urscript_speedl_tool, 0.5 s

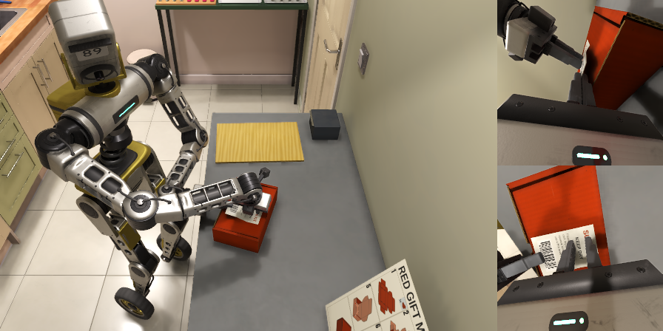R 17 967 747, 8 94 34, 95 3 -31, 19. L -64 969 766, 99 8 -13, -8 100 1, 0. Base. Camera 1053, 0 71 70, 100 0 0

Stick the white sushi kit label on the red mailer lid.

speedl(in_tool([-0.001, -0.002, 0.002, -0.19, -0.01, -0.07]), a=5) # right
rq_move(211) # right
speedl(in_tool([0.000, -0.006, -0.002, 0.01, 0.00, 0.00]), a=5) # left
rq_move(227) # left
set_base([0.000, 0.000, 0.000])
